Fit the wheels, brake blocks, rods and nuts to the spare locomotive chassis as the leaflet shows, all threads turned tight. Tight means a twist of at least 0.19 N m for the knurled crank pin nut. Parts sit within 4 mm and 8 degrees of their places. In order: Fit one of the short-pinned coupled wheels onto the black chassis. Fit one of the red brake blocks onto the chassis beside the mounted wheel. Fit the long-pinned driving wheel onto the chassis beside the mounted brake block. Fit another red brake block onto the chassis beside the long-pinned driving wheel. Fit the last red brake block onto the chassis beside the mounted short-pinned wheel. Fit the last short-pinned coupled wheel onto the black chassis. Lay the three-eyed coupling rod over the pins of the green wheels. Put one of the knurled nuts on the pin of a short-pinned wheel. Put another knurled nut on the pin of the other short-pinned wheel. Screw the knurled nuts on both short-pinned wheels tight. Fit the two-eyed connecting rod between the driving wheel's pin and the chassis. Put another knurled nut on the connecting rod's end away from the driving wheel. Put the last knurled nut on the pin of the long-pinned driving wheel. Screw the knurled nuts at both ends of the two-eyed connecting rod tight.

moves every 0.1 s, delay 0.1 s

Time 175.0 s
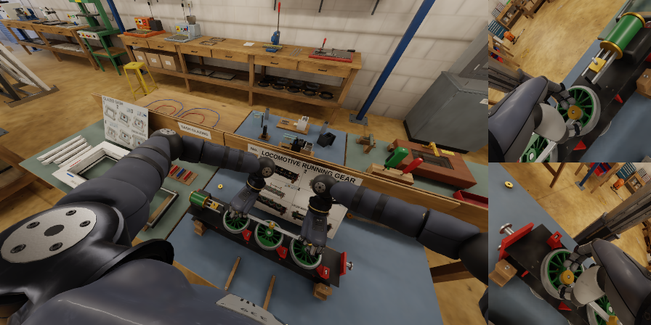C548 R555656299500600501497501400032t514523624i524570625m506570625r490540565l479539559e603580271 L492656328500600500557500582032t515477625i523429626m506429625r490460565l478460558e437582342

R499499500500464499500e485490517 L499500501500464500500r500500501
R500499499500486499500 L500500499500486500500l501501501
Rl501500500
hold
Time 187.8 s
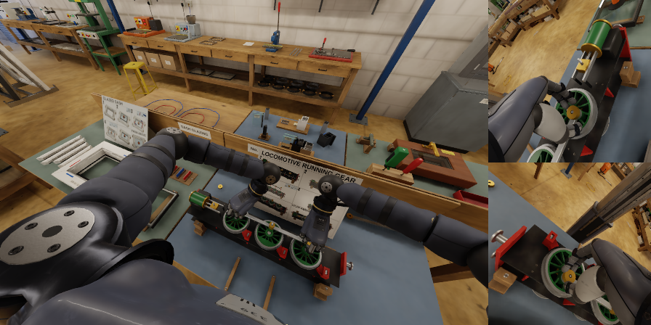C548 R556656299500600500455501411013t506534622i524557623m506567625r491540559l479540554e607582266 L492656328499600500589500545033t516477624i524429626m506429625r490460566l479461559e444581343

Rt518533485i497492497l500501498
Ri497493497m499478490r499501498
Rt517529488i498492497m499481492r499501499 L498499500
Rt506513496i499495498m499492497r500501500 L498491499
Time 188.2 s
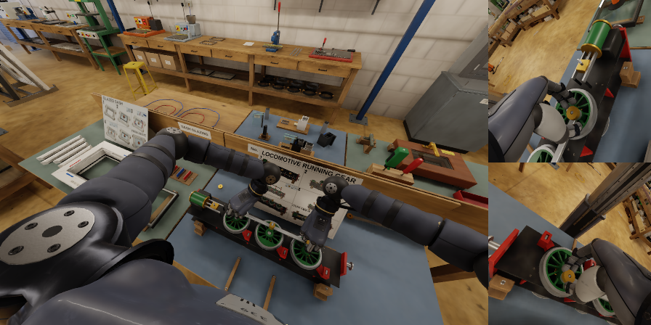C548 R556656298500600500450500413015t507533623i524559624m506566625r490541557l479541552e609583263 L492656328500600500589500545033t516477624i524429626m506429625r490460566l479461559e444581343

R497499501t498500499i500498499m500501500r501499501l500499501 L499481498e498483505
R497498501t498499499i500500499m500503500 L496476488e498478506
R497496501t499498499i499501499m500504500 L491475476e494482504
R498485501t500497500i499502500m500504500e504490501 L489476471
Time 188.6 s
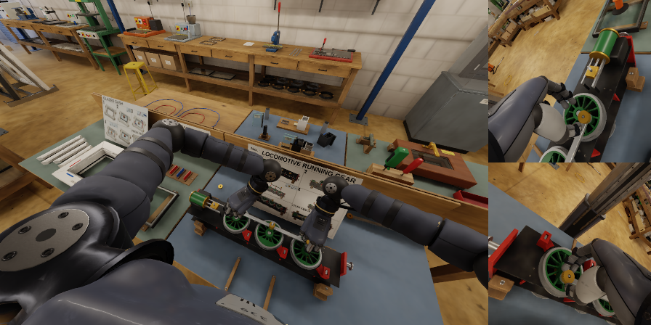C548 R556656299500600500450500414019t505531622i525560624m506568625r491540558l478540553e609583263 L491648324500600500589500545033t516477624i524429626m506429625r490460566l479461559e443575344

R498473500t504490501i500509501m500507500r500499502l500500502e506484501 L490479473
R499473500t507491502i500510501m500503500r499501504l500500503 L493484480
R500479500t507494502i500508501m500501500r499501505l501499503 L496490487e500493501
R501488500t505498501m500498500r500499503l501498503 L499495493e501492502
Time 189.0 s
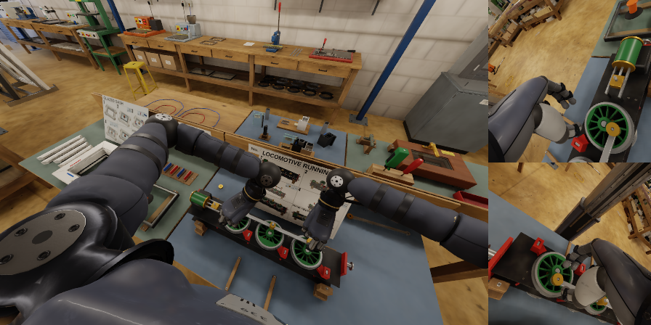C548 R556646299500600501449500414035t510522623i524570625m506574625r490540561l478540555e612578264 L488640314500600501589500545033t516477624i524429626m506429625r490460566l479461559e441571345

Rt503500501m500499500r500499503l501499503
R500500500t502500500r500500502
Ri500501500r500500502
Rt501500500r500500502l500501501
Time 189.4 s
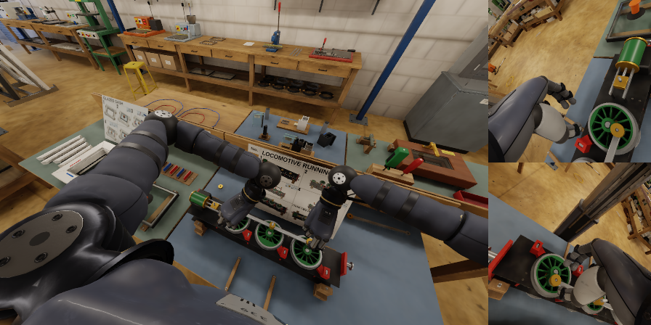C548 R556644299500600500450500414036t514521624i524572625m506572625r490540565l479538558e612577263 L487639313500600500589500545033t516477624i524429626m506429625r490460566l479461559e441569345

R500499500 L500502500
R500499500l500501501e501502500 L500506500e499506500
Rl500500501e502505500 L500511500e499512500
Re503508500 L500514500e499515500
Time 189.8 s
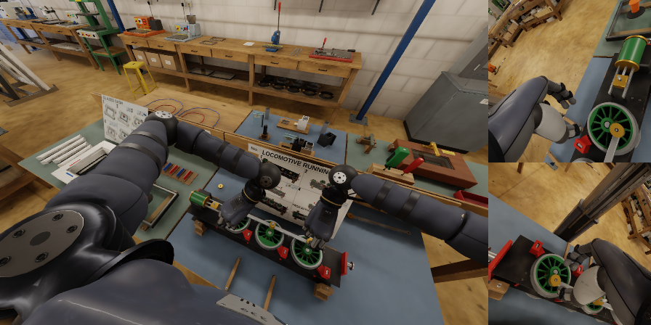C548 R556642299500600500449500414036t515521624i524572625m506572625r490540566l479539559e612575263 L487639313500600500589500545033t516477624i524429626m506429625r490460566l479461559e441570345

Re503508500 L500516500e500516500
Re503509500 L500516500e500516500
Re502509500 L500515500e500516500
R500500500e502507500 L500513499e499513500
